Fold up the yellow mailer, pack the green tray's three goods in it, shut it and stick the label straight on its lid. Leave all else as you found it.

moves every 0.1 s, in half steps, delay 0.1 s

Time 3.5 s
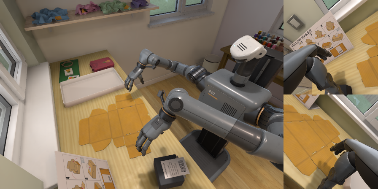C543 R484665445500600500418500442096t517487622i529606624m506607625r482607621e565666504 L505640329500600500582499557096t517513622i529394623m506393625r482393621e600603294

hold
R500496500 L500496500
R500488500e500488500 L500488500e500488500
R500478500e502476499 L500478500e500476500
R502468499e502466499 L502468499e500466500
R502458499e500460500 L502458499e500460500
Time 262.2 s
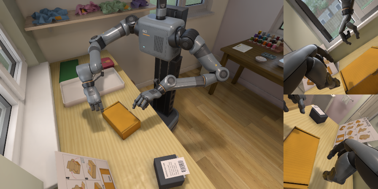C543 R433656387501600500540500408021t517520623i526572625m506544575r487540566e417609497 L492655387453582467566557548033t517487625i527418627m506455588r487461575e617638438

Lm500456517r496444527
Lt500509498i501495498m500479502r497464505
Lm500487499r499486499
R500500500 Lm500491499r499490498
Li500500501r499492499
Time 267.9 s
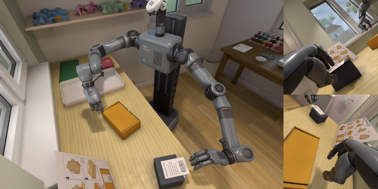C543 R433656387501600500540500408021t517520623i526572625m506544575r487540566e416624496 L556675318422560485559580511024t517473623i525433624m506433625r486433621e603647408

hold
L494502500
L478504497
L464504496502500499500
L462504494
L466504495
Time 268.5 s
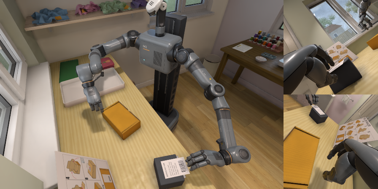C543 R433656387501600500540500408021t517520623i526572625m506544575r487540566e416624496 L552676317422560485559580512024t517473623i525433624m506433625r486433621e602647408

L471502496
L478500497
L487500498
L496500499
hold
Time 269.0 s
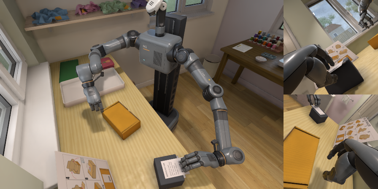C543 R433656387501600500540500408021t517520623i526572625m506544575r487540566e416624496 L545676316422561486560579512024t517473623i525433624m506433625r486433621e600648407

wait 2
Lt500498500i500501500m500503499r500503500
L500498500499500503500t500495500i500503500m500506499r501506500
L500496500
L498494501t500496500i500503500m500505500r501506499
L498492501t500496500i500503500m500504500r501506499
L498492501i500503500m500504500r501506500
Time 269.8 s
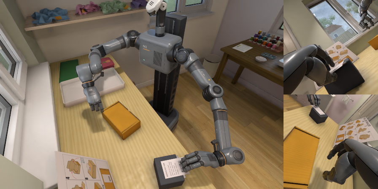C543 R433656387501600500540500408021t517520623i526572625m506544575r487540566e416624496 L544676316421560485559580511015t517469623i525436624m506439624r486439621e600648407

L500492500t500496500i500504500m500504500r500505500
L500494500t500496500i500504500m500504500r500505500
L498494501t500496500i500504500m500504500
L498494501t500496500i500504500m500505500
Lt500496500i500504500
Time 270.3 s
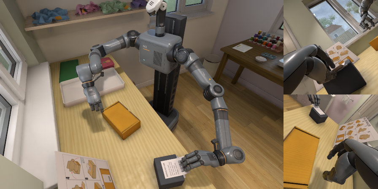C543 R433656387501600500540500408021t517520623i526572625m506544575r487540566e416624496 L544674316421560485559580511003t517463623i525442624m506445624r487447621e601647407

Lt500495500i500504500m500499500r500501500
Li500504500m500499499
Lt500497499i500501500m500503499
Lt501492497i500503498m500506498r500503499
L497500499t501486494i500506497m500507498
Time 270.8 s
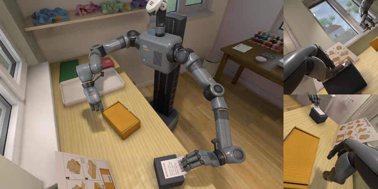C543 R433656387501600500540500408021t517520623i526572625m506544575r487540566e416624496 L544673316421560485559580511000t517461624i524446625m506445625r487447621e601647407

L497498499t502483493i500506497r500503499
L499498498501500497500
Lr500503498
L500500500t502485495m500506497r500503498
Lr500503499
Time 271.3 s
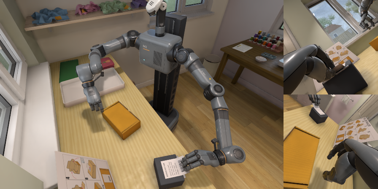C543 R433656387501600500540500408021t517520623i526572625m506544575r487540566e416624496 L544673316422561485560580511000t517460623i524447623m506447625r487448621e601647407

Lr500502499
hold
L495492498
L489484498501500502500
L484474497
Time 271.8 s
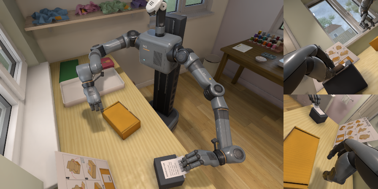C543 R433656387501600500540500408021t517520623i526572625m506544575r487540566e416624496 L544672316422561486560580511000t517459623i524447623m506448625r487448621e601647407

L484468497
L484464497
L485466499
L491480499
hold
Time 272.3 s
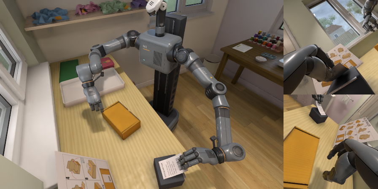C543 R433656387501600500540500408021t517520623i526572625m506544575r487540566e416624496 L540665315421560486559580512000t517459623i524446624m506448625r487450620e602644407

L500500500
hold
hold
R501502502 L498494501
Re499496503 L500488500e499488498
